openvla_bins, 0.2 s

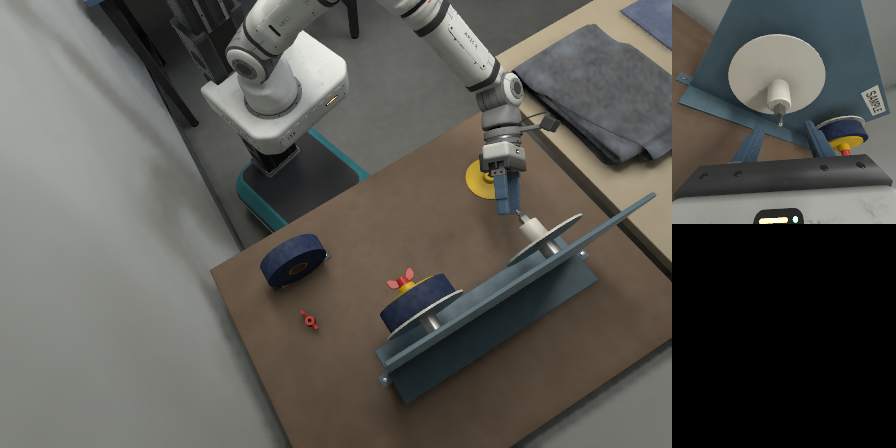R 335 -30 792, 7 100 -3, -64 2 -77, 58. Camera 1729, -12 -37 -92

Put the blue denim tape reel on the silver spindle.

99 115 135 133 148 141 135
